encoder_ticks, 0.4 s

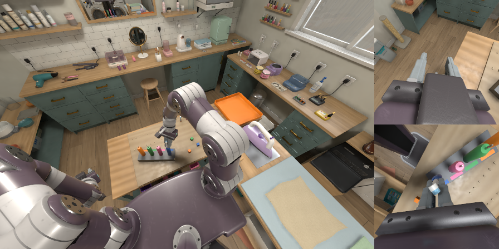R joints -9 16 53 81 25 44 38, 373 -71 171, -24 25 -94, 75 67 -1, 13. L joints 30 12 51 129 1 -67 -15, 366 366 216, 71 42 -57, 36 -91 -22, 44. Torso joints 859. Base. Camera 8 -30 865, 53 -25 -81, -42 -91 0
1940,2232,2653,2967,2327,2551,2480,13,2384,2187,2632,3511,2058,1280,1876,44,859,0,0,2048

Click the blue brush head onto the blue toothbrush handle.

1942,2235,2652,2964,2325,2552,2480,32,2384,2188,2633,3511,2058,1280,1876,44,859,0,0,2048
